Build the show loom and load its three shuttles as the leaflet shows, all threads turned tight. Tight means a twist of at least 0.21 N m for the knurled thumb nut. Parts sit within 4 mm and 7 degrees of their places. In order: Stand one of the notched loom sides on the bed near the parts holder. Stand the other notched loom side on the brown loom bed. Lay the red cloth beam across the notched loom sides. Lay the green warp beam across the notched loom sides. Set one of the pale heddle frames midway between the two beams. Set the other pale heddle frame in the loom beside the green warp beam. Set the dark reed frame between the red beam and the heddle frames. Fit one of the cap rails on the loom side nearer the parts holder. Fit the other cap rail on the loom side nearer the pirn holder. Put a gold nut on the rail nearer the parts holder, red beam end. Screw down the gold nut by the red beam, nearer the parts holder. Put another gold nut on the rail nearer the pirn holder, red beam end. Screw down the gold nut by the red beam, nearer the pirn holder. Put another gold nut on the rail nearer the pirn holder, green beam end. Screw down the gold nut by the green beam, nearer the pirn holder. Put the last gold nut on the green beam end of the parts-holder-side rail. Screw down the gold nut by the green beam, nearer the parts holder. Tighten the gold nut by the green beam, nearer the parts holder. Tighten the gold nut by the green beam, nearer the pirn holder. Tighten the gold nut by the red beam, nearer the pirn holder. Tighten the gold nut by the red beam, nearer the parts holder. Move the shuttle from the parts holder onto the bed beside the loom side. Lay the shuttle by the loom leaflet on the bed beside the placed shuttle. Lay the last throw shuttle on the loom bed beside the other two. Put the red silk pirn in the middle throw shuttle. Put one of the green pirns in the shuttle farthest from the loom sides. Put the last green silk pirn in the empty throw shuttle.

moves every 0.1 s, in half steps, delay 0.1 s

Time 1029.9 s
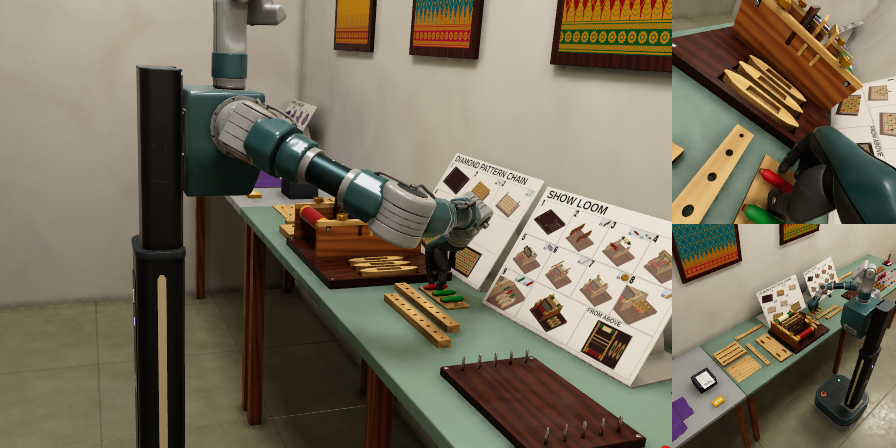C515 R563634633500600501468500595012t515527625i516566625m506544574r490540566l478539559e530572544

hold
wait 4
R498498501t500507499i500496500
hold
Rt500507500i500495500
Rt500504500i500495500
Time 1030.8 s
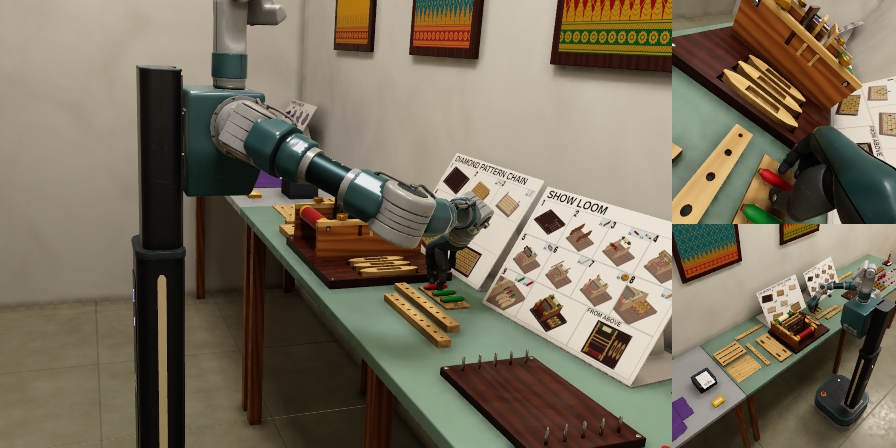C515 R563633633500600501468500595007t515532624i516563625m506544574r490540566l478539560e530572544

Rt500504500i500495500
Rt500501500i500498500
Rt500505498i501496498m500500499r500500499l501500499
Rt500508497i501493497m500500497r500500497l501500497
R496490502
